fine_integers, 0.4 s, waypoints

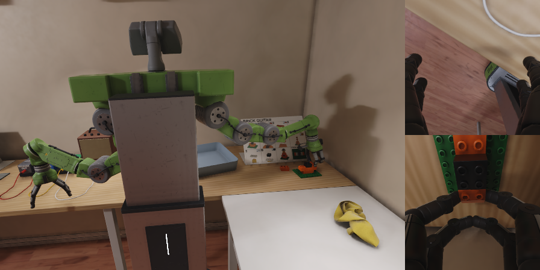R 310 -825 66, 1 -26 -97, 100 4 -1, 24, tips 18 -20 145, 18 21 146, -18 5 140, -18 -5 140. L 155 566 65, 0 0 -100, 51 -86 0, 126, tips 18 74 147, 18 -74 147, -18 -74 147, -18 74 147. Base. Camera -812 -100 673, 94 -6 -33, -8 -100 -4
31004,-82533,6590,20346,21286,-2724,2423,1775,-1962,14533,1842,2061,14586,-1842,475,14022,-1842,-475,14019,15538,56623,6476,-30268,-8297,49,12610,1842,7400,14657,1842,-7406,14654,-1842,-7407,14654,-1842,7408,14654,0,0,0

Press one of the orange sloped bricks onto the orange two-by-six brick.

30990,-82578,6791,20299,21265,-2823,974,1786,1422,12665,1942,-2650,11588,-1842,-2346,12141,-1842,2344,12139,15528,56640,6456,-30286,-8301,49,12610,1842,7402,14657,1842,-7410,14652,-1842,-7410,14652,-1842,7410,14653,-17,3,-1
